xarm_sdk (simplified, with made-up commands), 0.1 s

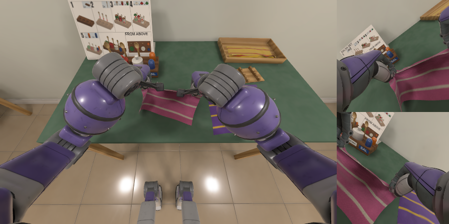R 459 -103 92, 13 0 -99, 99 -6 13, 0, tips 15 43 123, 19 55 125, 4 53 123, -12 50 121. L 469 84 113, 15 0 -99, -99 2 -15, 0, tips 17 -56 118, 22 -61 125, 5 -48 122, -12 -53 122. Base. Head 0 60. Camera 160 0 453, 50 0 -87, 0 -100 0
right.set_servo_cartesian([458.5, -102.9, 92.2, 172.4, -0.1, 86.8])
right.set_gripper_position(0)
right.move_thumb(14.6, 43.0, 122.6)
right.move_index(18.9, 55.1, 125.0)
right.move_middle(4.3, 53.0, 123.3)
right.move_ring(-12.5, 50.1, 121.5)
left.set_servo_cartesian([469.0, 83.8, 112.8, -171.5, 0.0, -91.1])
left.set_gripper_position(0)
left.move_thumb(16.8, -55.6, 118.0)
left.move_index(22.1, -60.5, 124.5)
left.move_middle(4.8, -48.1, 121.7)
left.move_ring(-12.4, -53.5, 121.7)
base.move(0.0, 0.0, 0.0)
head.move(0.0, 60.0)

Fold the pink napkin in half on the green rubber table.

right.set_servo_cartesian([463.0, -102.8, 103.3, 170.9, -0.2, 87.3])
right.move_thumb(18.4, 65.8, 111.6)
right.move_index(19.5, 38.5, 117.9)
right.move_middle(4.6, 49.1, 121.7)
right.move_ring(-12.5, 50.0, 121.5)
left.set_servo_cartesian([472.5, 83.8, 121.7, -169.9, 0.0, -91.1])
left.move_thumb(18.3, -65.6, 112.3)
left.move_index(20.6, -47.6, 119.5)
left.move_middle(4.1, -47.5, 121.3)
left.move_ring(-12.4, -53.9, 121.7)
base.move(0.0, -0.1, 0.0)
